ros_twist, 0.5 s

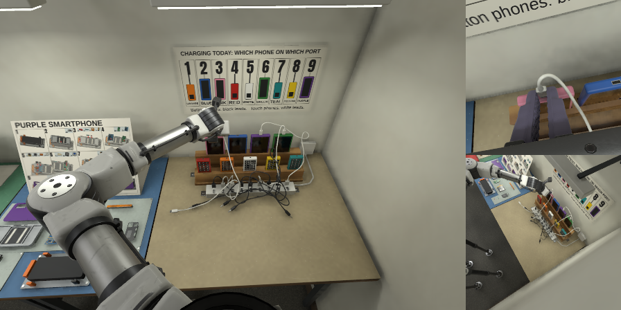R 913 36 206, 69 0 -72, 0 -100 1, 11. Base. Head -3 44. Camera 252 -4 726, 72 -3 -69, -5 -100 0

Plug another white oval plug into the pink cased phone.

twist: {linear: {x: -0.001, y: 0.000, z: -0.021}, angular: {x: 0.00, y: 0.00, z: 0.00}}
gripper: {position: 0.000}
cmd_vel: {linear: {x: 0.000, y: 0.000}, angular: {z: 0.000}}
head: {pan: 0.00, tilt: 0.00}
